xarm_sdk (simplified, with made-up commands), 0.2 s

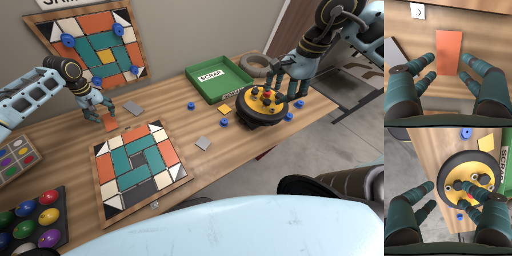R 374 -369 220, 1 0 -100, 100 1 1, 42, tips 19 -29 131, 19 29 131, -19 29 131, -19 -29 131. L 575 262 60, 0 0 -100, -34 94 0, 43, tips 18 29 131, 19 -29 131, -19 -29 131, -19 29 131. Base. Head -14 57. Camera 121 -18 532, 52 -13 -84, -25 -97 0
right.set_servo_cartesian([374.0, -368.7, 220.0, 179.6, -0.2, 90.4])
right.set_gripper_position(322)
right.move_thumb(18.6, -29.5, 130.7)
right.move_index(18.6, 29.0, 130.8)
right.move_middle(-18.6, 28.9, 130.9)
right.move_ring(-18.6, -29.4, 130.6)
left.set_servo_cartesian([574.8, 262.4, 60.4, -179.8, -0.2, -160.0])
left.set_gripper_position(323)
left.move_thumb(18.5, 29.3, 131.5)
left.move_index(18.6, -29.4, 131.2)
left.move_middle(-18.6, -29.2, 131.5)
left.move_ring(-18.6, 28.8, 131.3)
base.move(0.0, 0.0, 0.0)
head.move(-14.2, 57.3)

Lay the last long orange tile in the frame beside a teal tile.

right.set_servo_cartesian([374.2, -368.8, 219.9, 179.7, -0.2, 90.4])
right.set_gripper_position(321)
right.move_thumb(18.6, -29.9, 130.7)
right.move_index(18.6, 28.8, 130.8)
right.move_middle(-18.6, 28.7, 130.9)
right.move_ring(-18.6, -30.2, 130.6)
left.set_servo_cartesian([576.0, 262.0, 35.2, -179.9, -0.2, -162.1])
left.set_gripper_position(324)
left.move_thumb(18.5, 29.8, 131.5)
left.move_index(18.6, -29.2, 131.6)
left.move_middle(-18.6, -30.2, 131.5)
left.move_ring(-18.6, 28.8, 131.2)
base.move(-0.2, 0.0, 0.0)
head.move(-14.1, 57.3)
